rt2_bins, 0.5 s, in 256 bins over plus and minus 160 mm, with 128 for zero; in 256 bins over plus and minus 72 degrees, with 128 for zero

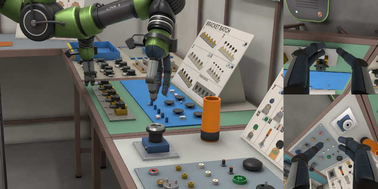R 331 -441 994, 0 0 -100, 55 84 0, 38, tips 0 -28 145, 12 27 147, -12 27 147. L 261 273 843, 6 1 -100, 1 100 1, 28, tips 0 23 146, 12 -22 146, -12 -22 147. Base. Camera 14 -1514 1311, 24 93 -28, 97 -25 2

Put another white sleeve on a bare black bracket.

0 129 128 128 128 128 128 177 128 128 128 128 128 128 128 128 128 126 128 127 128 129 128 199 128 128 128 128 128 128 128 128 127 129 128 128
